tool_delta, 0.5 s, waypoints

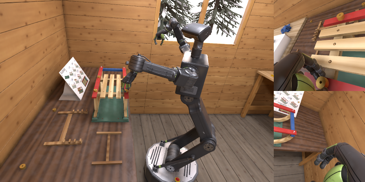R 233 353 1600, 0 100 0, -87 0 48, 34, tips 15 22 125, 24 71 126, 6 72 126, -10 40 66, -22 39 60. L -38 611 1120, 0 100 1, 67 -1 74, 22, tips 15 -28 124, 24 -64 126, 7 -65 126, -10 -40 66, -21 -39 59. Base. Camera 831, 4 48 87, 100 -7 0

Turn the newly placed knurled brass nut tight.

R500500500500500500501t500500500i500500500m500500500r500500500l500500499 L500500499501499491483t501491497i499505498m499506498r500500497l501500497 B500500500
